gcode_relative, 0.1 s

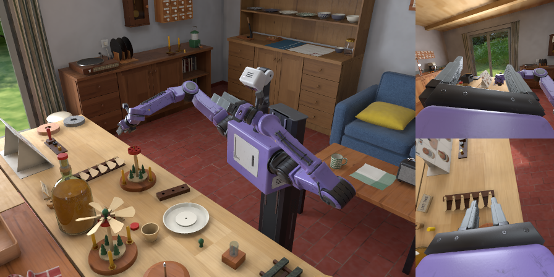R 554 -552 1004, 23 -70 -68, -95 -31 0, 29. L 330 96 1369, 47 -81 34, -78 -57 -27, 94. Base. Camera 985 1156 1852, -43 -77 -47, -87 50 -1

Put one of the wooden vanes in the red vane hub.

T1 G91 G1 X3.2 Y-15.0 Z-18.7 A0.4 B0.2 C-0.7 S29.5
